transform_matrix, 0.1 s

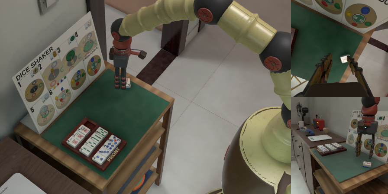R 700 -90 75, 0 0 -100, 31 -95 0, 54. Camera 197 887 1396, 23 -56 -79, -90 -42 4
matrix: 0.952 0.307 0.004 0.700 0.307 -0.952 0.004 -0.090 0.005 -0.003 -1.000 0.075; gripper: 0.054

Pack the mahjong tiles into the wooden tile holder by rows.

matrix: 0.880 0.476 0.009 0.697 0.476 -0.880 0.001 -0.113 0.008 0.003 -1.000 0.069
